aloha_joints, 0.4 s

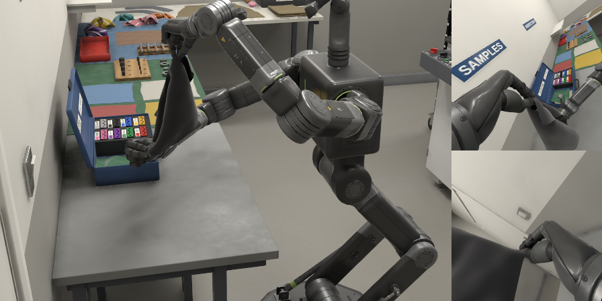R joints 69 9 -76 59 27 24 132, 605 155 1095, -19 95 24, 98 16 14, 0, tips 14 39 125, 23 47 125, 6 48 126, -10 43 56, -22 42 51. L joints 116 42 -65 78 117 -70 -12, 504 124 1355, 22 -38 -90, -45 78 -44, 0, tips 16 -38 125, 25 -50 126, 8 -50 126, -10 -43 56, -22 -42 51. Torso joints 291. Base. Camera 671 1631 1808, -17 -88 -44, -98 19 -1
[2.022, 0.732, -1.143, 1.365, 2.037, -1.224, -0.206, 0.00, 0.016, -0.038, 0.125, 0.025, -0.050, 0.126, 0.008, -0.050, 0.126, -0.010, -0.043, 0.056, -0.022, -0.042, 0.051, 1.210, 0.161, -1.321, 1.035, 0.473, 0.428, 2.296, 0.00, 0.014, 0.039, 0.125, 0.023, 0.047, 0.125, 0.006, 0.048, 0.126, -0.010, 0.043, 0.056, -0.022, 0.042, 0.051, 0.291, 0.000, 0.000, 0.000]

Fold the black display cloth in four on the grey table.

[2.011, 0.772, -1.136, 1.367, 2.121, -1.292, -0.301, 0.00, 0.017, -0.062, 0.115, 0.021, -0.038, 0.121, 0.005, -0.038, 0.120, -0.010, -0.042, 0.056, -0.021, -0.041, 0.052, 1.293, 0.210, -1.377, 1.081, 0.429, 0.333, 2.286, 0.01, 0.017, 0.060, 0.117, 0.021, 0.039, 0.121, 0.005, 0.037, 0.120, -0.010, 0.043, 0.056, -0.022, 0.042, 0.050, 0.291, 0.000, 0.000, 0.000]
